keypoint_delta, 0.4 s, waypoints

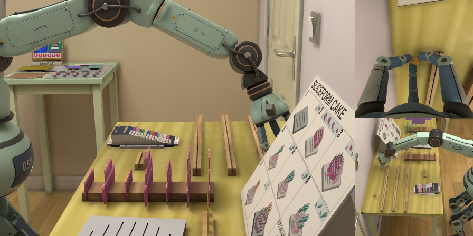R 255 412 1118, 38 89 -27, -74 47 48, 17, tips 0 -15 144, 18 8 145, -15 5 145. Base. Camera 463, -1 27 96, 100 2 0

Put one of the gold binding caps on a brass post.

R388478585459509481485495474t500500500i494499498m506500498 B500500500
